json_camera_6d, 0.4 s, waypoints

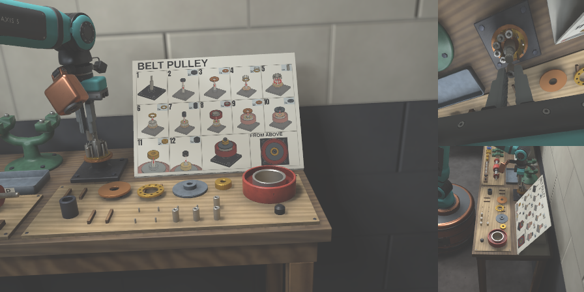R -318 -44 980, 5 93 36, 99 0 -14, 12. Camera 418, -5 -93 -36
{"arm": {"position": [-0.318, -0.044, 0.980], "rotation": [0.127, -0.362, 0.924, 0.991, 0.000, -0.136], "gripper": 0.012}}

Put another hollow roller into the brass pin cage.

{"arm": {"position": [-0.317, -0.015, 0.992], "rotation": [0.127, -0.362, 0.924, 0.991, -0.001, -0.137], "gripper": 0.000}}
